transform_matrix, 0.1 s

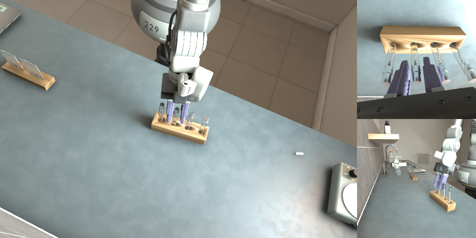R 459 202 92, 34 13 -93, -36 93 0, 27. Camera 812 283 721, -48 -10 -87, -40 91 12
matrix: -0.869 -0.363 0.336 0.459 -0.337 0.932 0.134 0.202 -0.361 0.003 -0.932 0.092; gripper: 0.027

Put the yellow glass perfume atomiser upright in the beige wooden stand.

matrix: -0.869 -0.363 0.336 0.453 -0.337 0.932 0.134 0.200 -0.362 0.003 -0.932 0.111
